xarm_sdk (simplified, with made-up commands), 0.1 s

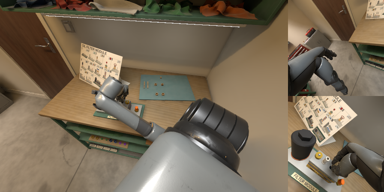R 482 -282 132, 0 0 -100, 59 -81 0, 4, tips 17 34 123, 24 52 125, 6 58 124, -14 43 57. L 542 272 254, 0 0 -100, -100 0 0, 96, tips 17 13 122, 29 -106 123, 6 -107 125, -18 -107 121. Base. Head -48 48. Camera 103 -59 623, 45 -50 -74, -74 -67 0
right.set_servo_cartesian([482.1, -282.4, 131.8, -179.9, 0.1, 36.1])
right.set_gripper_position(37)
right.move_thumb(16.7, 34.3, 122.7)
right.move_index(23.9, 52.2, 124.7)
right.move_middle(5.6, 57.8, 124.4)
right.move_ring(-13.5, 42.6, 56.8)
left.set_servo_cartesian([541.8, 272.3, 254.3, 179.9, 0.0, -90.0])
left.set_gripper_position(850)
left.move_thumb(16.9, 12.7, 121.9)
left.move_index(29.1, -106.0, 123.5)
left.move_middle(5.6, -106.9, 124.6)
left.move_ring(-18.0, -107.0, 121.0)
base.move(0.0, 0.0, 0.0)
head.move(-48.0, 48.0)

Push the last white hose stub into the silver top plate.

right.set_servo_cartesian([481.7, -283.3, 129.4, -180.0, 0.0, 36.1])
right.set_gripper_position(0)
right.move_thumb(16.2, 40.9, 120.7)
right.move_index(23.9, 50.4, 123.9)
right.move_middle(5.6, 51.7, 121.8)
right.move_ring(-13.3, 41.8, 57.4)
left.set_servo_cartesian([541.5, 272.5, 254.5, 179.9, 0.0, -90.0])
